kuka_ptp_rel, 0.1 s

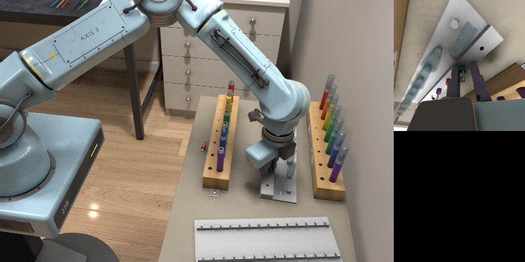R joints -40 63 -51 87 36 68 -2, 632 123 34, 0 0 -100, -67 -74 0, 20. Torso joints 506. Camera 546 -500 684, -11 74 -67, 99 15 1

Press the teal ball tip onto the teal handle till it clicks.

GRIP(0.0)
